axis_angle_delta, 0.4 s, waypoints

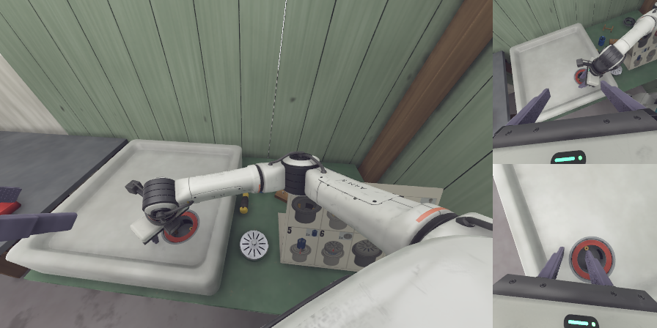R 474 100 116, 29 24 -92, 50 -86 -7, 54. L 410 203 405, 42 -41 -81, -70 -71 -1, 128. Base. Head -25 42. Camera 146 -34 621, 68 -31 -67, -42 -91 0

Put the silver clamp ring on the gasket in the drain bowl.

right position: 1.7 -2.6 4.2; rotation: 0.67 0.73 -0.16 0.3; gripper: 8.5
left position: 0.0 -0.1 0.0
head: 0.2 -0.1
